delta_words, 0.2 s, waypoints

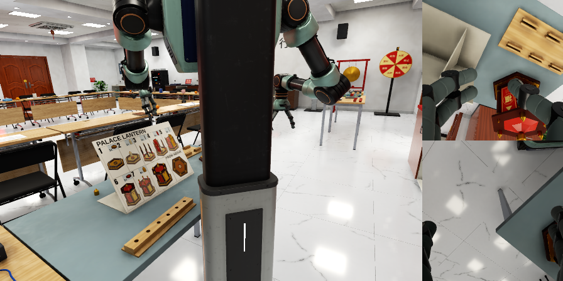R 352 284 1201, 0 100 0, -97 0 -23, 126, tips 0 -75 146, 12 74 147, -12 74 147. L -319 196 1255, 29 95 -10, 18 4 98, 34, tips 0 26 145, 12 -26 146, -12 -25 146. Base. Camera 1249, -1 28 96, 100 3 0

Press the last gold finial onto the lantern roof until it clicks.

R right 1 away 1 tipaway 0i500500500m500500500 L right 1 tipaway 0 open 1t500500500i500500500m500500500 B470531541
